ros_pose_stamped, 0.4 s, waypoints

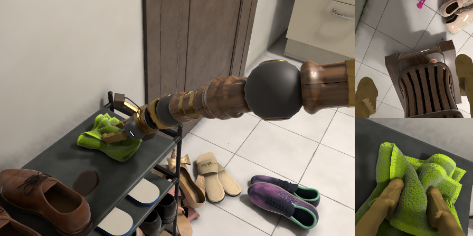R 568 -655 552, 64 -43 -64, -57 -82 -2, 28. L 429 -16 660, 0 0 -100, 0 -100 0, 100. Camera 569 50 1203, -18 -74 -65, -98 20 4
right_pose: {position: {x: 0.5683, y: -0.6550, z: 0.5522}, orientation: {x: 0.863, y: -0.275, z: 0.408, w: 0.118}}
right_gripper: {position: 0.0281}
left_pose: {position: {x: 0.4292, y: -0.0160, z: 0.6595}, orientation: {x: 1.000, y: 0.001, z: -0.002, w: 0.000}}
left_gripper: {position: 0.1000}

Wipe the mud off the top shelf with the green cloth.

right_pose: {position: {x: 0.5635, y: -0.6569, z: 0.5610}, orientation: {x: 0.868, y: -0.268, z: 0.400, w: 0.124}}
right_gripper: {position: 0.0124}
left_pose: {position: {x: 0.4300, y: -0.0164, z: 0.6595}, orientation: {x: 1.000, y: 0.001, z: -0.002, w: 0.000}}
